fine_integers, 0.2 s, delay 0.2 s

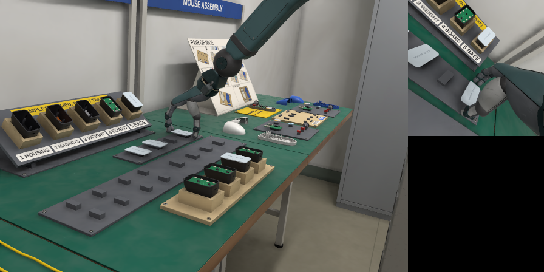R 56 -705 20, 0 -1 -100, -2 -100 1, 69, tips 15 5 124, 23 89 126, 7 89 125. Base. Camera 961 -168 310, -85 -44 -28, -48 88 8
5641,-70543,2027,31273,-352,-47,6925,1492,458,12432,2347,8885,12574,653,8881,12545,0,0,0

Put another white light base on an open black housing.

5637,-70484,2067,31275,-357,-55,6029,1492,1058,12431,2347,8585,12574,653,8381,12545,-6,0,-1
